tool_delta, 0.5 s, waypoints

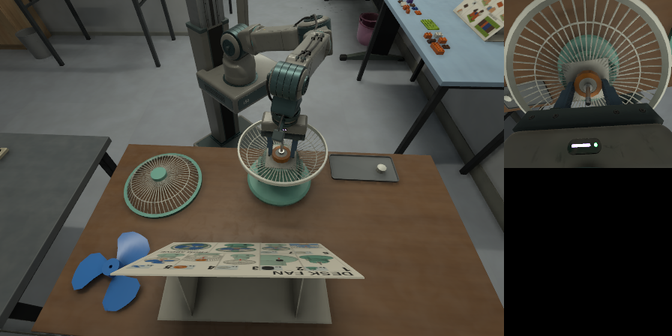R 67 523 458, 0 100 0, -98 0 18, 52. Base. Camera 1430, -3 79 61, 100 3 0

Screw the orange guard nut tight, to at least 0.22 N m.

R501499499500501489514
